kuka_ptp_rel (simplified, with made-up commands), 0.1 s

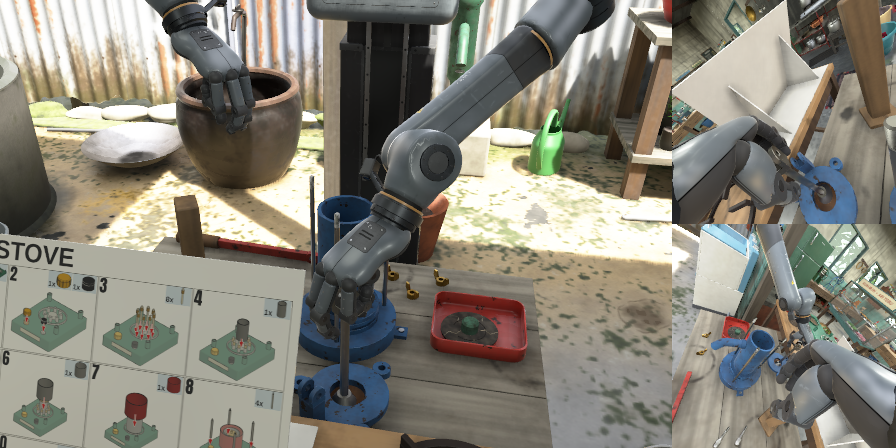R joints 31 91 -39 136 85 -44 1, 467 -185 340, -1 1 -100, 59 81 0, 23, tips 17 27 124, 25 67 125, 6 67 124, -13 41 66. L joints 72 34 -96 70 66 -22 30, 700 31 179, 4 -3 -100, -78 62 -5, 39, tips 17 -19 124, 26 -74 125, 6 -75 125, -13 -41 67. Torso joints 672. Base. Camera 1312 126 685, -85 -15 -51, -17 98 0

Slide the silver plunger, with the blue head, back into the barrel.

R: GRIP(23.0)
L: GRIP(30.7)
L: SET_thumb({thumb_x 0.0, thumb_y -2.1, thumb_z -0.5})
L: SET_index({index_x -0.2, index_y 2.4, index_z 0.0})
L: SET_middle({middle_x 0.0, middle_y 2.4, middle_z 0.0})
